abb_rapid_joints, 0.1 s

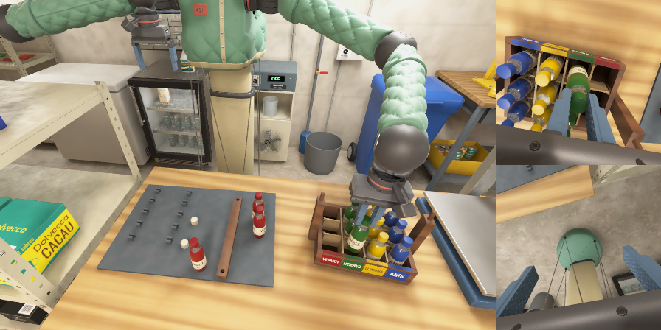R joints 79 44 -75 140 -90 101 -85, 488 -95 398, 0 0 -100, 0 -100 0, 110. L joints 62 56 -67 75 76 -85 12, 866 569 180, 0 0 -100, -7 -100 0, 20. Torso joints 919. Base. Camera 1276 360 643, -77 -14 -62, -18 98 -1
T_ROB_R: MoveAbsJ [78.8,43.6,-75.1,139.7,-90.3,100.8,-85.1], vmax, fine, tool0;
T_ROB_R: g_MoveTo 110.0;
T_ROB_L: MoveAbsJ [62.1,56.2,-67.2,75.1,75.5,-84.9,12.2], vmax, fine, tool0;
T_ROB_L: g_MoveTo 20.0;
Set_torso [919.0];
Set_base [0.0,0.0,0.0];

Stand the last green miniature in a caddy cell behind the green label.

T_ROB_R: MoveAbsJ [78.8,43.6,-75.1,139.7,-90.3,100.8,-85.0], vmax, fine, tool0;
T_ROB_L: MoveAbsJ [59.9,55.2,-67.2,73.5,74.6,-82.4,11.7], vmax, fine, tool0;
T_ROB_L: g_MoveTo 0.0;
